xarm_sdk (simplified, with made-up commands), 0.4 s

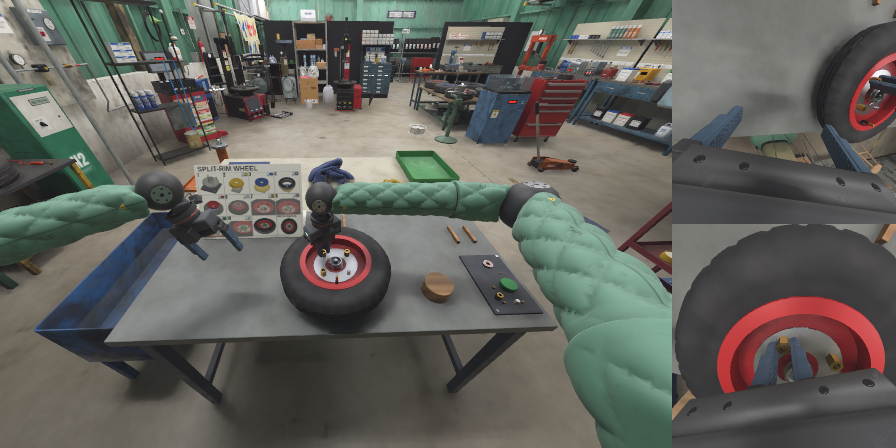R 671 15 884, 0 0 -100, 56 -83 0, 18. L 603 303 968, 0 -34 -94, -6 -94 34, 110. Base. Camera 148 0 1427, 77 -4 -63, -5 -100 0
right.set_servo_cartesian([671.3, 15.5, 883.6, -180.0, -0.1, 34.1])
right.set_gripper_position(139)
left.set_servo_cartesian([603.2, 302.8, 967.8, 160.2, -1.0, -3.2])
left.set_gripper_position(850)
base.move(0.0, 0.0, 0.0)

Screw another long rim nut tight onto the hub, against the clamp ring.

right.set_servo_cartesian([672.2, 14.4, 884.2, -180.0, 0.0, 17.4])
right.set_gripper_position(1)
left.set_servo_cartesian([603.2, 302.4, 968.0, 160.3, -1.0, -3.2])
